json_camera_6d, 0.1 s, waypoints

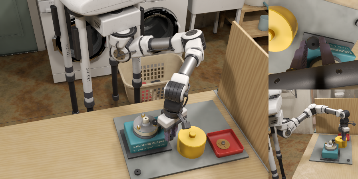R 140 178 1285, 0 77 64, -76 42 -50, 24. Base. Camera 1110, 0 -76 -65
{"arm": {"position": [0.140, 0.178, 1.285], "rotation": [0.656, 0.485, -0.578, -0.755, 0.422, -0.502], "gripper": 0.024}, "base": [0.000, 0.000, 0.000]}

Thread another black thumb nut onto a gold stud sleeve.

{"arm": {"position": [0.095, 0.115, 1.304], "rotation": [0.951, 0.201, -0.234, -0.309, 0.616, -0.725], "gripper": 0.010}, "base": [0.000, -0.001, 0.000]}
